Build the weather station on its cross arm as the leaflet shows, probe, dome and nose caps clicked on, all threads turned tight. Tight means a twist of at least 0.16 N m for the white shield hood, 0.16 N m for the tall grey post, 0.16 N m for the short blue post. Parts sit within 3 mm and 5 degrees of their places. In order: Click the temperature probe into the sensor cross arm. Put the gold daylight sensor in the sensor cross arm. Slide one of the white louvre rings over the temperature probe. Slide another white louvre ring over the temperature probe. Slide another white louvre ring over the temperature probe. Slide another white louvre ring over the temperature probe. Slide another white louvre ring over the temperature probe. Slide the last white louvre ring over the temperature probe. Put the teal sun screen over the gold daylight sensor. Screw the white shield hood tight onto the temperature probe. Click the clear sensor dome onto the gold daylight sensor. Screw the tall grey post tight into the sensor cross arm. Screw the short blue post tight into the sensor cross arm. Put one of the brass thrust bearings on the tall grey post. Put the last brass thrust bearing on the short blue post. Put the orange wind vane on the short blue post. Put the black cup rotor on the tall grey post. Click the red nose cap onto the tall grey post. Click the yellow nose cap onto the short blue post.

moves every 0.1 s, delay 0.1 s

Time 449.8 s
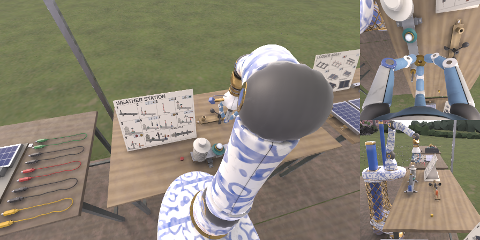C550 R553619357500600500543500590019t500483646i516509646m485509646e527529286 E486550

R552494504500513499500
R552498504500513499500
R552502504500513500500e508509530
R552507504500513500500
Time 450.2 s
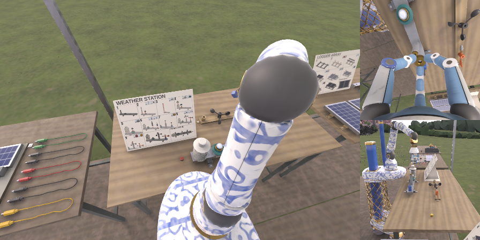C550 R576617359499600499560501580019t500483646i516509646m485509646e530532297 E486550

R551512504500513499500
R550517503500513499500
R548521503501512499500
R545526503501511499500
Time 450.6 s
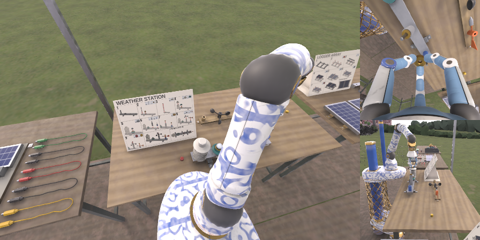C550 R598624361499600499574501567019t500483646i516509646m485509646e539539311 E486550

R541530503500510499500
R533530503500508499500
R524525502501506499500i487490492m512490493
R514517501501504499500
